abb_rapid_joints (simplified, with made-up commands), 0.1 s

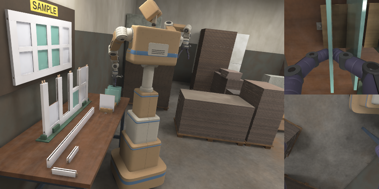R joints 116 2 71 133 83 30 38, 172 -498 1293, 0 0 -100, 0 100 0, 126, tips 0 -74 146, 0 74 147. L joints 58 3 -96 32 -57 -10 88, 427 181 896, 2 -1 -100, -87 49 -3, 0, tips 0 6 145, 0 -8 146. Torso joints 749. Base. Camera -1446 781 1453, 85 -43 -30, -42 -90 11
T_ROB_R: MoveAbsJ [115.7,2.5,71.3,133.3,83.4,30.1,38.1], v10, fine, tool0;
T_ROB_R: g_MoveTo 126.1;
T_ROB_R: Set_thumb [0.0,-74.4,146.1];
T_ROB_R: Set_index [0.0,73.7,146.7];
T_ROB_L: MoveAbsJ [58.4,3.3,-95.8,32.3,-57.5,-10.3,88.3], v10, fine, tool0;
T_ROB_L: g_MoveTo 0.0;
T_ROB_L: Set_thumb [0.0,6.4,144.8];
T_ROB_L: Set_index [0.0,-8.0,145.7];
Set_torso [748.7];
Set_base [0.0,0.0,0.0];

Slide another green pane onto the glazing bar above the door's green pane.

T_ROB_R: MoveAbsJ [115.7,2.5,71.3,133.4,83.4,30.1,38.1], v10, fine, tool0;
T_ROB_R: Set_index [0.0,73.6,146.8];
T_ROB_L: MoveAbsJ [60.7,8.6,-92.7,44.4,-62.2,-15.0,93.5], v500, fine, tool0;
T_ROB_L: Set_thumb [0.0,-22.5,125.8];
T_ROB_L: Set_index [0.0,34.9,113.0];
